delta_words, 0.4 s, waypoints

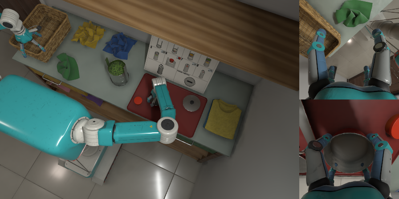R 46 1289 481, 1 100 0, -35 0 93, 102, tips 0 -58 124, 59 0 123, 0 57 123, -57 0 123. L -652 1055 705, 0 100 -1, 92 0 -40, 126, tips 0 73 123, 73 0 123, 0 -73 123, -73 0 123. Base. Camera 1330, 0 94 34, 100 0 0

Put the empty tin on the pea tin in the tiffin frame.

R up 23 close 15t500519500i470500499m500467497r531500498 L right 0 tipaway 0
